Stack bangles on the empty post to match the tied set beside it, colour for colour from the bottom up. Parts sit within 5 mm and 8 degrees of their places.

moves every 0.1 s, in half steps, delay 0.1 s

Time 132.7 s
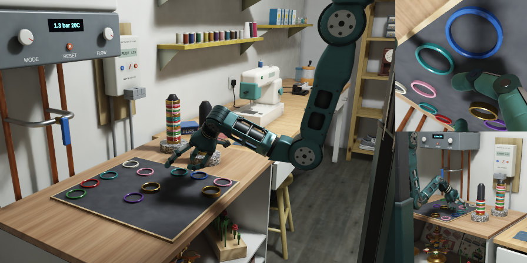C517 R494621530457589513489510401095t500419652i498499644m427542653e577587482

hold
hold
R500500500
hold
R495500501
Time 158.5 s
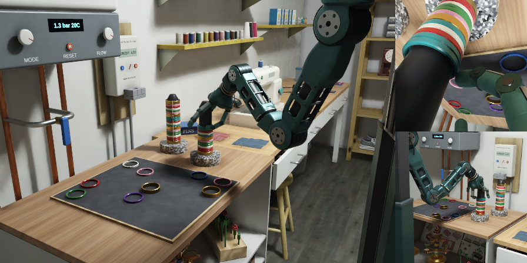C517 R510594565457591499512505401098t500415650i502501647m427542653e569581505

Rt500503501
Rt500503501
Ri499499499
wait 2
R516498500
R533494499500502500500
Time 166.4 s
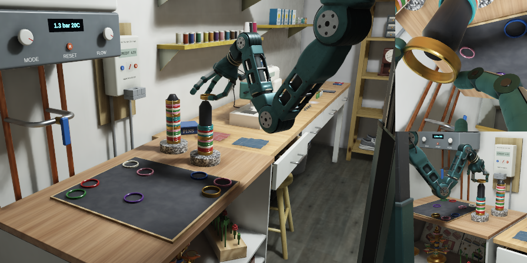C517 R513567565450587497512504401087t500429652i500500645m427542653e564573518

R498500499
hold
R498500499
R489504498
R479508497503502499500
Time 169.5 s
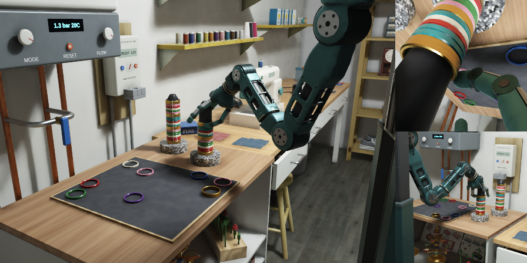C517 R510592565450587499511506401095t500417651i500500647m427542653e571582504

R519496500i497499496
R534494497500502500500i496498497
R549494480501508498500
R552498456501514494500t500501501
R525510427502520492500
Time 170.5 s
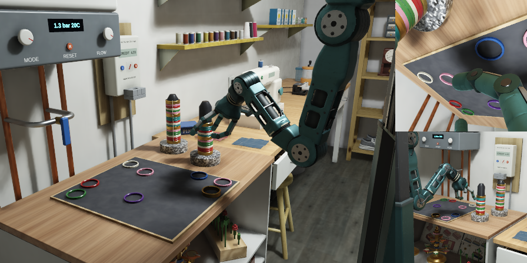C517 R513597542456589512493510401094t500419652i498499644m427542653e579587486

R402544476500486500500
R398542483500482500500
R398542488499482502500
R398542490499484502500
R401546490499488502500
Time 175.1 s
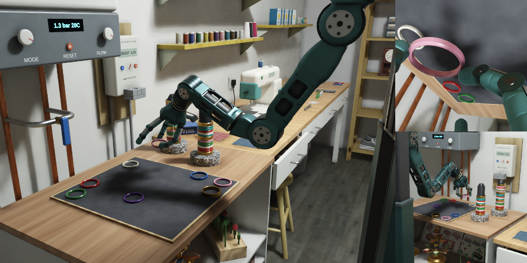C517 R471599539457590498511503401088t500433652i505503649m427542653e551577496

R562426537
R562426537
R562428537498498499500
R563430538
R564432541
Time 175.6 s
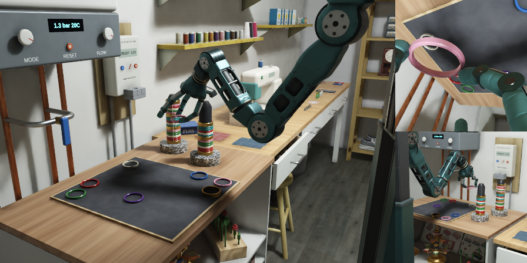C517 R486582547457590497512503401088t500433652i505503649m427542653e552575504

R568438546
R572444548
R574462552
R572482550
R556504538500502500500
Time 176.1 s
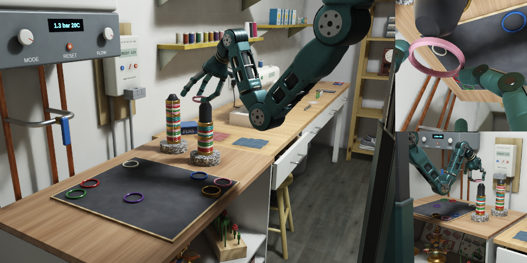C517 R507566561457590497512503401088t500433652i505503649m427542653e555570517

R533520522
R513520510
R503508502
hold
R500500500
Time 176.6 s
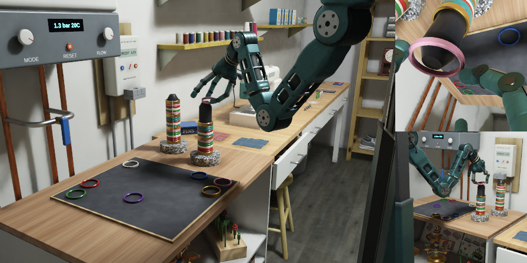C517 R514569566457590497512503401088t500433652i505503649m427542653e561572519

hold
R495498501497500498500
R490496501492500498500
R489496503490500497500
R491496504490500497500
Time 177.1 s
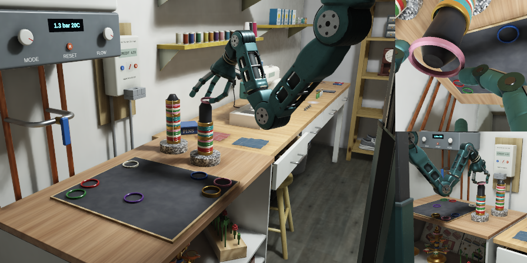C517 R512568566458591494512499401088t500433652i505503649m427542653e560570520

R492496502489500498500
R492498502491500499500
R492504502492500498500
R492512502494500499500
R495522501
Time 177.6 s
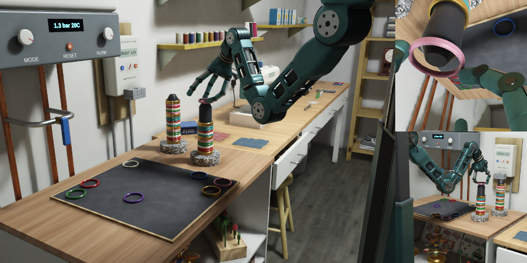C517 R510568566460591486512490401088t500433652i505503649m427542653e558567524

R497530501
R500538500
R501548498
R501554498
R500554500
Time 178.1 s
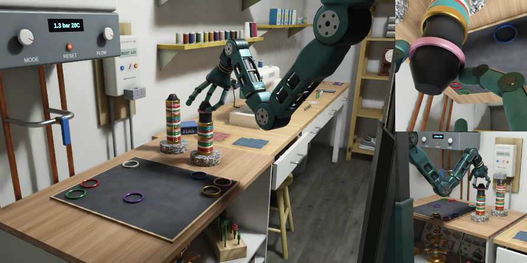C517 R510579566460591485512489401088t500433652i505503649m427542653e560571520

R500542500
R500526500
R500512500
hold
hold
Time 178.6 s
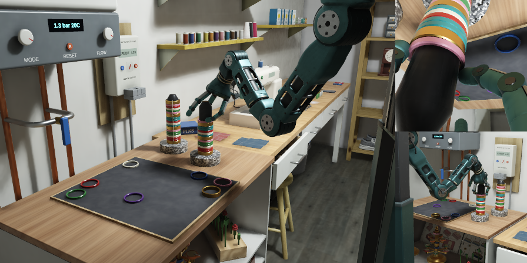C517 R509587566460591486512489401088t500433652i505503649m427542653e563575516

Rt500492500
Ri488493491
Rt500491499
Rt500491498
Rt500493499i494496495
Rt500495500i494496495
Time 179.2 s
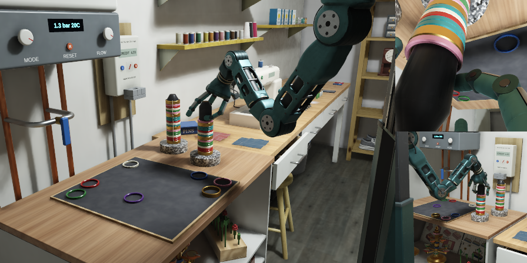C517 R510587566460591485512489401093t500423652i497498643m427542653e563575515

Rt500496500
Rt500497500
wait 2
R518494509
R530488509503498502500
R509478501507492504500
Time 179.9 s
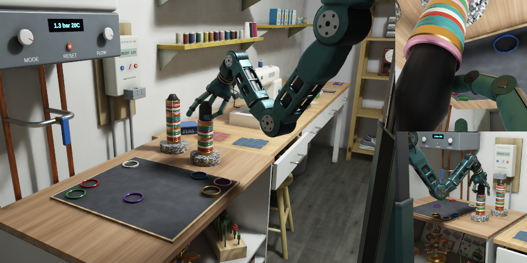C517 R511586566460591485512489401100t500416651i495497641m427542653e564575515

R469470489510486506500
R432474473516482508500
R408486459521480508500
R400494449519480507500t500502501
R400498445516480505500t500503501
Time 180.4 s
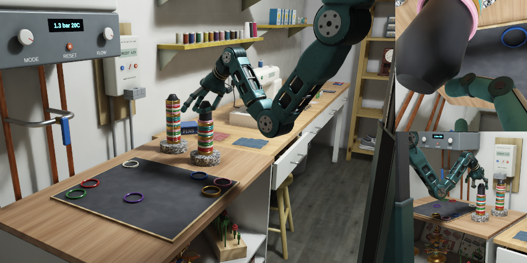C517 R501581561457590491525502403102t500416651i491495638m427542653e560575513

R404498442507482504500
R408502440501482503500
R413504436500482500500
R413506431502484501500t500501500
R415508428501484503500
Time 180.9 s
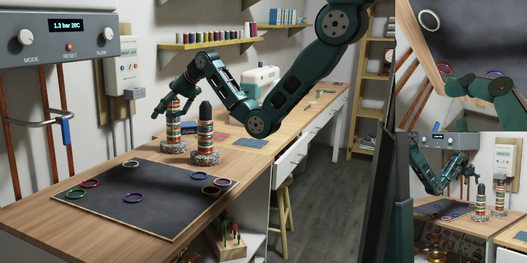C517 R477581547456589490540509409101t500419652i491495638m427542653e549572506

R419512426499484502500
R422514425500486500500
R422514425500486500500
R423516423499486502500
R423518423499486502500
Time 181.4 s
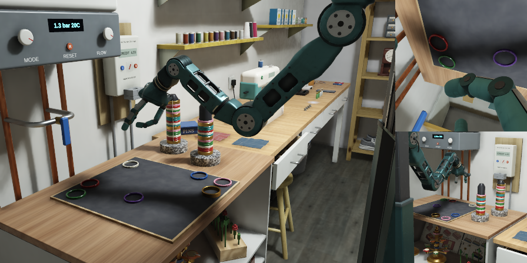C517 R453584525459590484554509416100t500420652i491495638m427542653e538568498

R422518425502488501500
R420518427502488501500
R420520431499490502500
R420522438499490502500
R435526454
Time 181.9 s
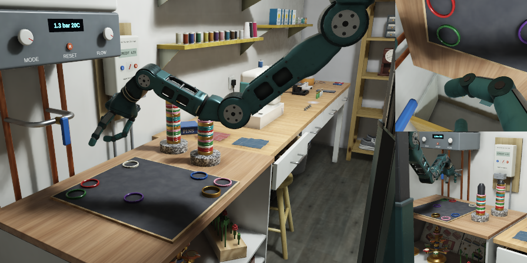C517 R431590505461589479563509423100t500420652i491495638m427542653e527559491

R454528468499496502500
R476518486
hold
hold
hold
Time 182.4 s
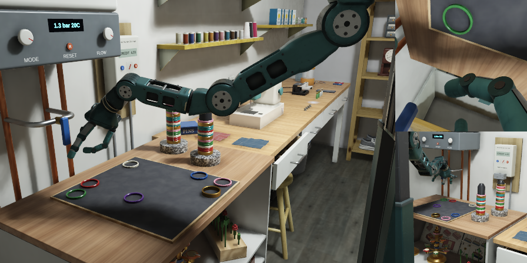C517 R420595497461589477566509426100t500420652i491495638m427542653e519550488

R502500501
hold
R500504500
R500514500e498512499
R500528500e498530499
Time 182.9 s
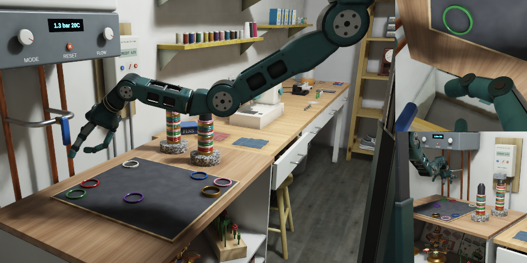C517 R421595497461589477566509425100t500420652i491495638m427542653e520551488

R500542500e500542500
R500552500e500544500
R500552500e500542500
R500544500e500540500
R500538500e498540499
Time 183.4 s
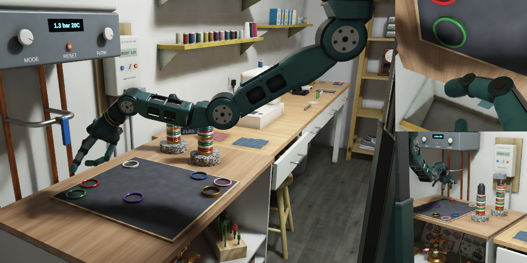C517 R421606497461589477566509425100t500420652i491495638m427542653e520561488

R500538500e498540499
R500538500e500540500
R500538500e500540500
R500538500e500540500
R500534500e498540499
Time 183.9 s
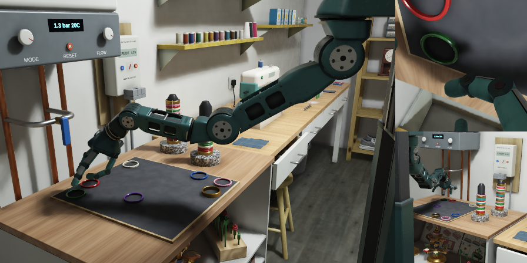C517 R420617497461589477566509425100t500420652i491495638m427542653e520571488

R500522500e498534499
R500508500
hold
hold
hold
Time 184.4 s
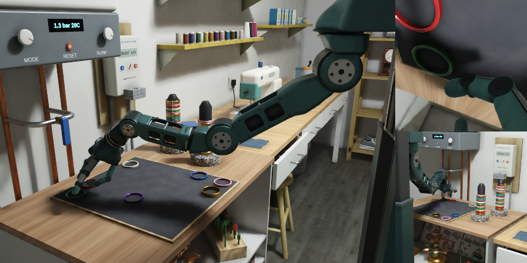C517 R420622497461589477566509425100t500420652i491495638m427542653e520578488

R492504490503500499500
R482508480
R474516473
R474526473
R483528482
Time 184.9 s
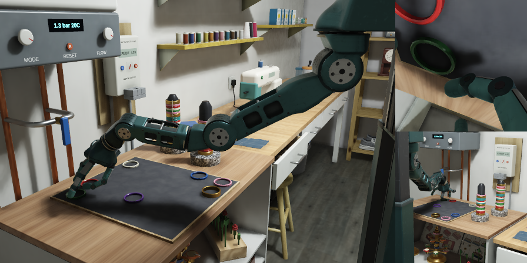C517 R417624494461590478566510426100t500420652i491495638m427542653e517574486

R494524494
R500514500
hold
R500500500
hold
hold
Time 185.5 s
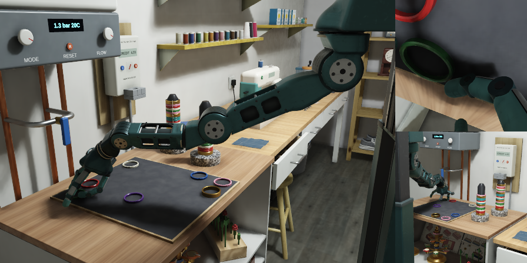C517 R415629492461589478566510425100t500419652i491495638m427542653e514569485

R502488501
R505476503498498499500
R513470513
R523474521
R525486524
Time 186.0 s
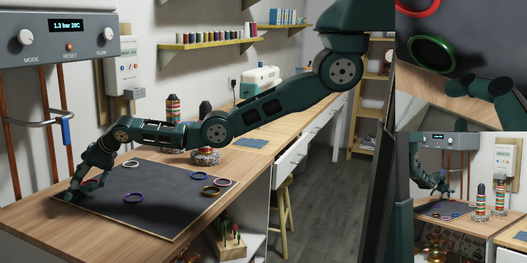C517 R417624493462589477567509426100t500419652i491495638m427542653e516572486

R521494520
R513500510
hold
R500500500
hold
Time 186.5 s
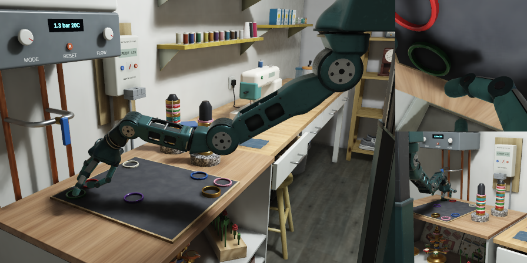C517 R421623497462589477567509426100t500419652i491495638m427542653e520578487

hold
hold
R489500491
R480504483
R474514477500502500500
R474524477
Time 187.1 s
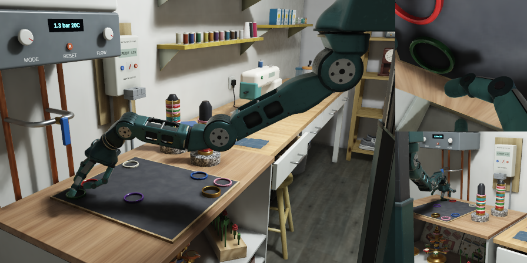C517 R418623495462589477566509426100t500419652i491495638m427542653e518575487

R481526484
R494522494
R498514499
R500506500
hold
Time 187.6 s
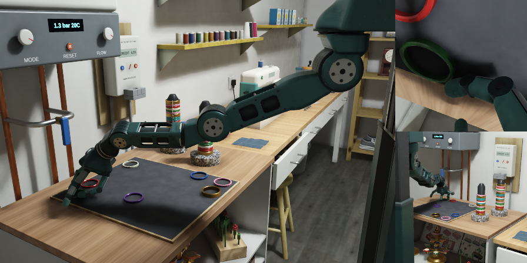C517 R415629492462589477566509425100t500419652i491495638m427542653e513568485

Rt500499500
R500498500t500500501
R502488501
R505476503t500501500
R513472513
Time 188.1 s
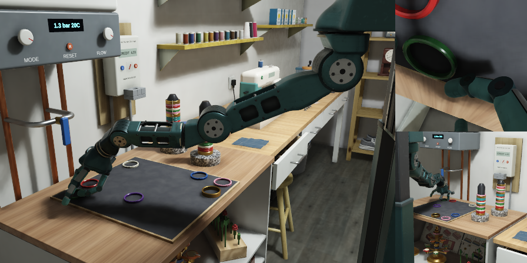C517 R415627492461589477566509425100t500419653i491495638m427542653e514568485

R523474521
R525484524
R523494521
R513500510
hold
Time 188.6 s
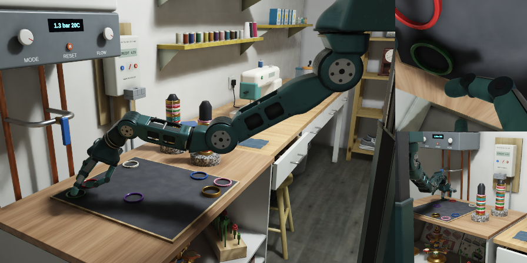C517 R420622497461589477566509425100t500420652i491495638m427542653e519577487

R500500500502500501500
hold
hold
Ri504502504
Ri506503505
Ri506504505
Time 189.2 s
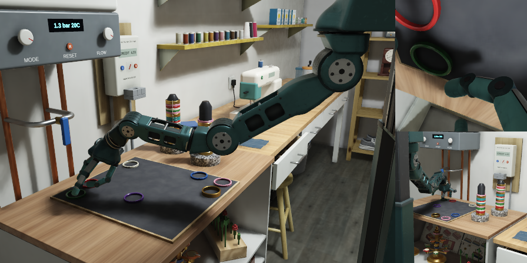C517 R420622497461589478566510425100t500420652i491495638m427542653e520578487

hold
hold
hold
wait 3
R489500491498498499500
R481504481
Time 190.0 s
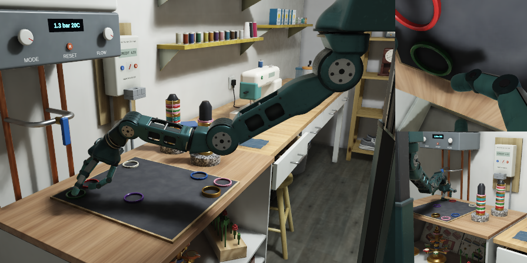C517 R420622497461589478566510425095t500420652i497498643m427542653e520578487

R475514476
R477526477
R483526485499500502500
R494522494
R500514500
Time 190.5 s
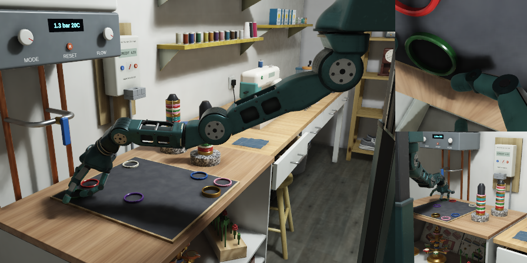C517 R415627492462589477567509426095t500420652i497498643m427542653e514569485

R500504500
hold
hold
Rt500511501
Rt500513501
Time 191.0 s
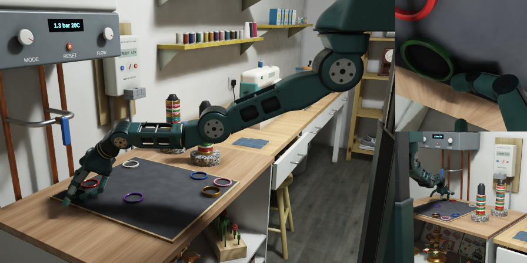C517 R415628492461589476566509426095t500420652i497498643m427542653e514569485

Rt500513500
Rt500512499i501500501
Rt500515499
Rt500518500
Rt500519501i498499499
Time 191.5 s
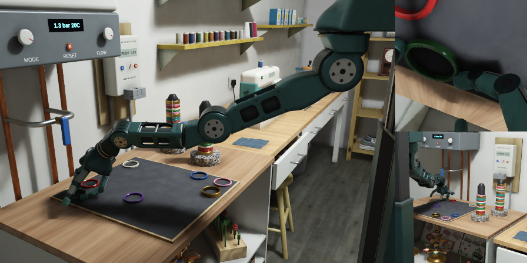C517 R415628492461589476566510426086t500430651i500500645m427542653e514569485

Rt500519503i495497497
Rt500515504i492496495
hold
hold
hold
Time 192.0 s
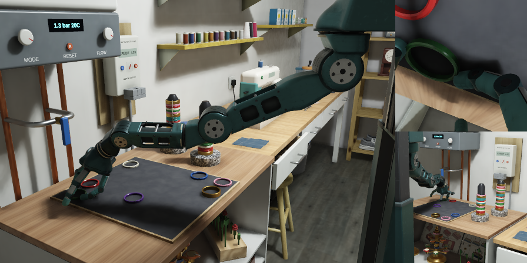C517 R415628492461589476566510426087t500429653i500500646m427542653e514569485

hold
R500494500e500490500
R500480500e500476500
R500464500e500462500
R500450500e500456500
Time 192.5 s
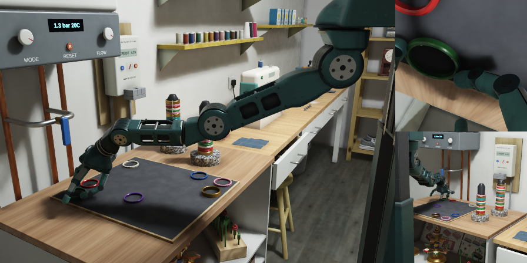C517 R415625492461589476566509426086t500430653i500500646m427542653e514567485

R500442500e500458500
R500446500e500460500
R500456500e500460500
R500458500e500458500
R500458500e500456500
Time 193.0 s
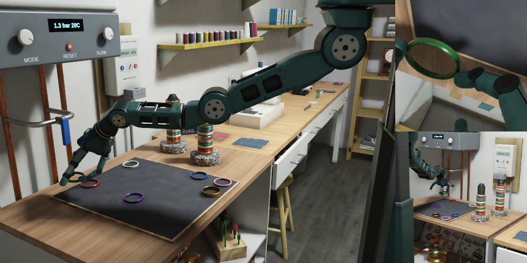C517 R415612492461589476566509426086t500430653i500500647m427542653e514555485

R500456500e500456500
R500458500e500456500
R500466500e497454501
R500482500e497464501
hold
